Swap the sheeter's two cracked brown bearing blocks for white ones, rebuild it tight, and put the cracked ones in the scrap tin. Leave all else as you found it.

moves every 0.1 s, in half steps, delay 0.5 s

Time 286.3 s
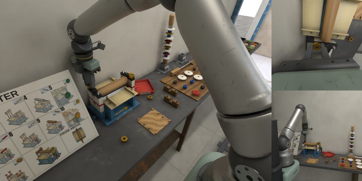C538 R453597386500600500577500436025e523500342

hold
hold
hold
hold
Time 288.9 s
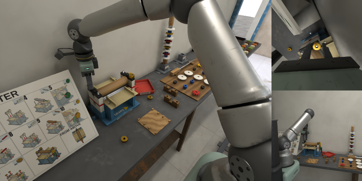C538 R453597386499600500456500590036e536511359

hold
R500500500500500500464
R500500500
hold
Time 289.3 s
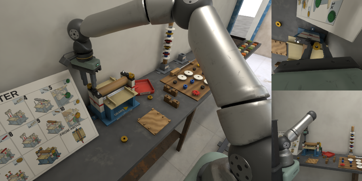C538 R453597386500600500407500538036e538516364

hold
R500500500500508500500
R500500500500544500500
R500500500500584500500
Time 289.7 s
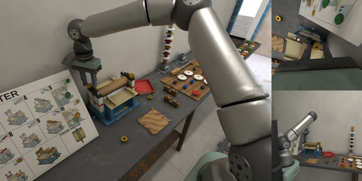C538 R453597386500600500405500532031e539517365

R500500500500600500500e487478479
R500500500500604500500
R500500500500608500500
R500500500500608500500e483478477
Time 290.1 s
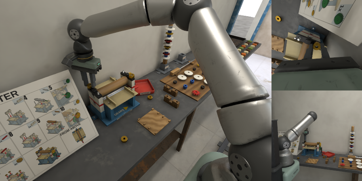C538 R453597386500600500406500534025e539517365

R500500500500606500500
R500500500500606498500
R500500500500608498500e481484479
R500500500500608500500
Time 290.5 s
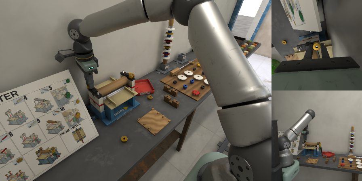C538 R453597386499600500451500587025e536512360

R500500500500608500500
R500500500500608500500
R500500502500608498500e481490477
R500500502500606498500
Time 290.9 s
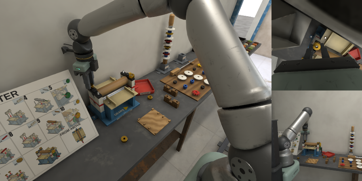C538 R453597386500600500532500595025e532507354

R500500502502606500500
R500500502502608500500
R502500500500608498500e483492479
R502500500500606498500
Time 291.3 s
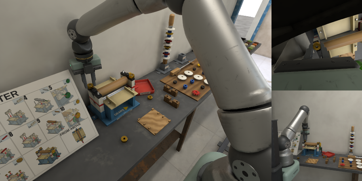C538 R453597385500600500592500540025e528503349

R502500500500598500500
R500500500500586500500
R500500500500552500500
hold
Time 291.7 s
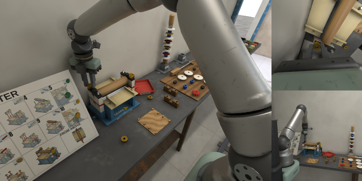C538 R453597385500600500592500460025e524501343

hold
R500500500500502498510
hold
R500500500500502500500
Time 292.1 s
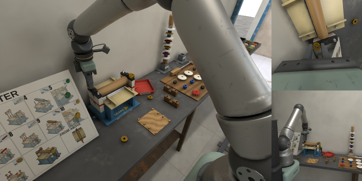C538 R453597386500600499543500410027e520499339

hold
hold
hold
R500496500
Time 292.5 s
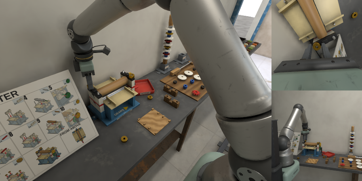C538 R453597386501600500536499407037e520499338

R500490500
R500482500
R504478500500496500507
R528478510500478500500e530486504
R555480521500458500500
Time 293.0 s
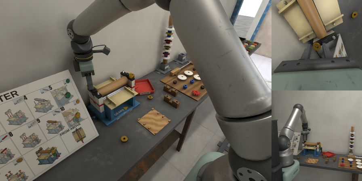C538 R453597386500600500535500406037e520499338

R582478531500438500500
R598478535500424500500
R612480540500418500500
R620486543500418500500
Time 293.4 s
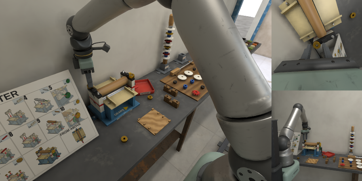C538 R454593386500600500536500407039e521498338

R622492543498418500500e580486510
R620500545498418498500e577494514
R618516545500418500500
R614532540500416500500
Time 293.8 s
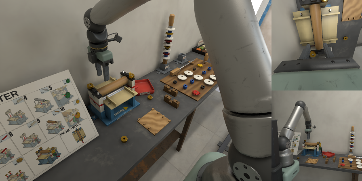C538 R470588392500600500573500432044e534493339

R604558538500416500500
R586580531500420500500
R555592521500432498500e541542548
R528596510500448498500
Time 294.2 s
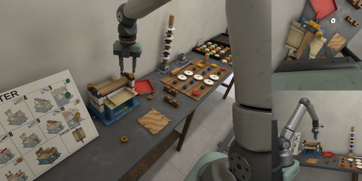C538 R497587402500600500599500488044e551489341

R510584505500472500500
R502564500500492500500
R500548500
R500538500
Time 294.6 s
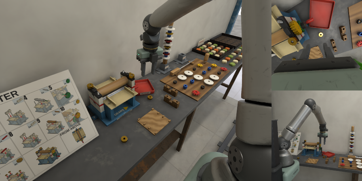C538 R520599411499600500587501549044e565493348

R500528500
R498518500
R500508500
hold
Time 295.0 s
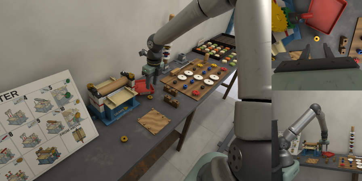C538 R524618412500600500572500569044e567503358

hold
hold
R500510500
R500522500
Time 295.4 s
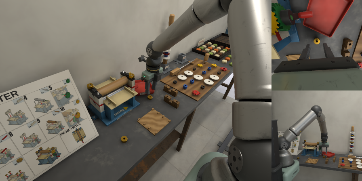C538 R524624412500600500572500569044e566505360

R500538500
R500548500
R498544500
R500532500
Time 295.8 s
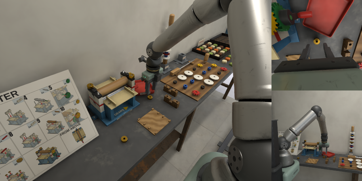C538 R524624412500600500572500569044e566505360

R500520500
R500512500
hold
hold
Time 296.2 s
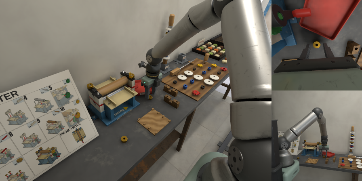C538 R524633412500600500572500569044e565509363

R500500500500500500460
R500500500500500500460
R500500500500500500471
hold
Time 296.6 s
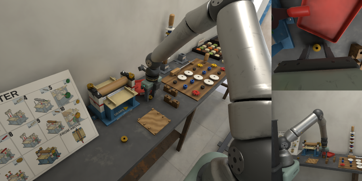C538 R524637412500600500572500569044e564512365

hold
hold
hold
hold
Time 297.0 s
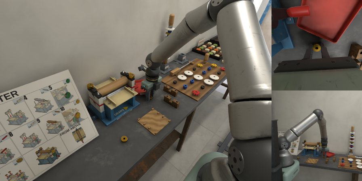C538 R524637412500600500572500569025e564512365

hold
R500490500e508496496
R500478500e510488493
R500462500e511478485
R500446500
R500428500
R500414500
R500408500
R494406502500498500500
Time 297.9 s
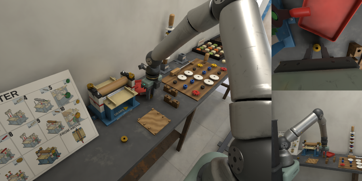C538 R524634412500600500572500569025e565511365

R470406506500488500500
R439410511500476500500e489488487
R411428517500464500500
R397448520500456500500
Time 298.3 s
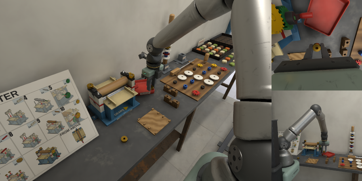C538 R524614412500600500572500569025e568500356

R395470518500454500500
R405484517500456500500
R427502514500464500500
R449516509500472500500
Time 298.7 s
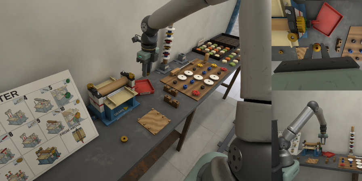C538 R514596414500600500563500578025e567496351

R474516505500484502500
R494512502
R500506500502500500500
hold
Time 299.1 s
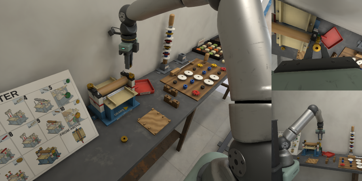C538 R491591418500600500530500595025e554505359

R500500500
hold
hold
hold
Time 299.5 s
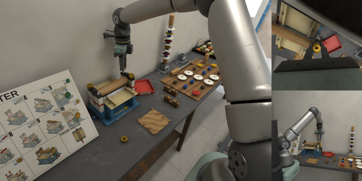C538 R488594418500600500523500597025e552507361

R500504500
R498508500
R498514500
R500516500
R502514500
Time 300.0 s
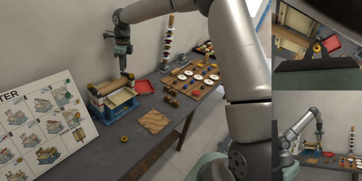C538 R488594418500600500523500597025e552507361

R500510500
R500506500
R500504500
hold
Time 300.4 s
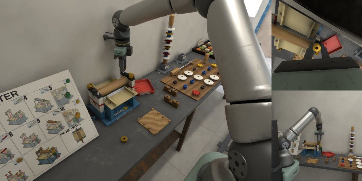C538 R487596419500600500523500597025e552508361

hold
R500502498500500500511
hold
hold
hold
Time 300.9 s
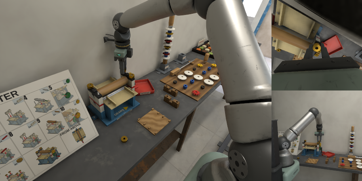C538 R487598419500600500523500597025e551509362

R500496502
R500488502
R500486500500476500500
R500494500500436500500e519512511
R500500500498410500500
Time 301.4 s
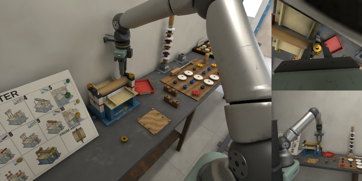C538 R487598418500600500523500597036e551509362

R502500502500400500500
R500500500500396500500
R500500500500396500500e521524517
R500500500500404500500
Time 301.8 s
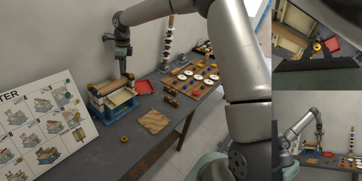C538 R487596418500600500509500600036e552508362

R500500500500414500500
R498500500500438500500
R500500500500472500500
hold
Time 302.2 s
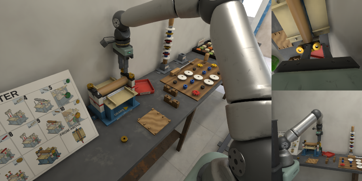C538 R487596418500600500437500577036e556513365

hold
R500500500500500500464
hold
hold
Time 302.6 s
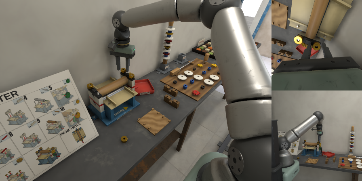C538 R487596419500600500405500532036e559517368

hold
R500500500500522500500
R500500500500560500500e492490496
R500502500500588500500
